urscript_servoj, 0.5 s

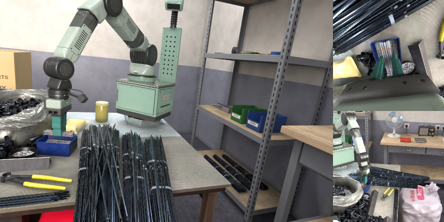R joints -2 55 -3 93 5 32 57, 526 -30 81, 0 0 -100, 88 48 0, 22. Camera 1035 618 375, -88 -41 -24, -44 89 10
servoj([-0.0395, 0.9620, -0.0571, 1.6208, 0.0897, 0.5580, 1.0032])
rq_move(195)

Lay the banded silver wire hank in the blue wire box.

servoj([-0.0266, 0.9954, -0.0551, 1.6087, 0.0910, 0.5364, 0.9925])
rq_move(255)
